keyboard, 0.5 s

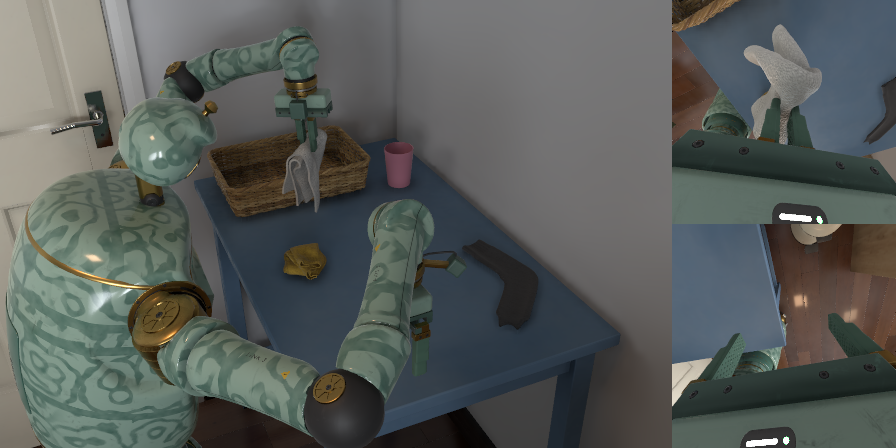R 64 748 871, 0 100 0, 40 0 -92, 110. L -90 668 1431, 5 100 -2, 96 -5 -26, 10. Base. Camera 1707, -2 52 85, 100 5 0

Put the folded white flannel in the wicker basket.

L> a9 r3 w123 q14 l1 x5
